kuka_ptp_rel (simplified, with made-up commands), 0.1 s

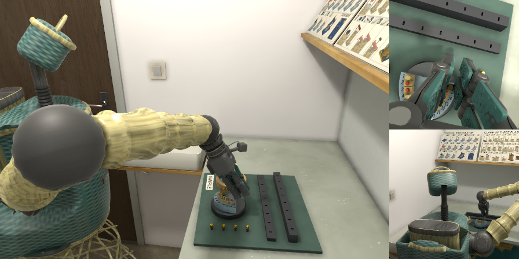R joints 137 41 51 126 -94 -65 89, 674 -153 111, 47 -7 -88, -15 -99 0, 12. Torso joints 493. Base. Camera 555 -885 646, -2 91 -40, 100 0 -4

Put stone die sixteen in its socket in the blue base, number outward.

PTP_REL {A1 -0.22, A2 -0.35, A3 -0.41, A4 0.24, A5 -0.95, A6 0.10, A7 0.74}
GRIP(0.0)
